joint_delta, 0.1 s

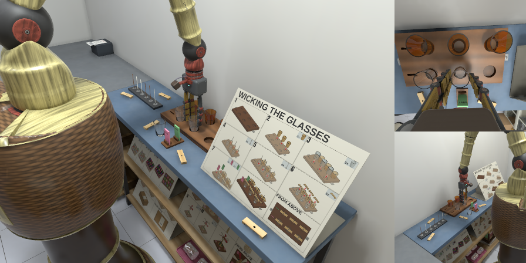R joints 18 25 45 93 1 17 -4, 494 -152 71, 1 0 -100, -27 -96 -1, 48. Torso joints 361. Camera -273 -730 666, 66 49 -57, 60 -80 1

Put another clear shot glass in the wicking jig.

R500501500499500500500512
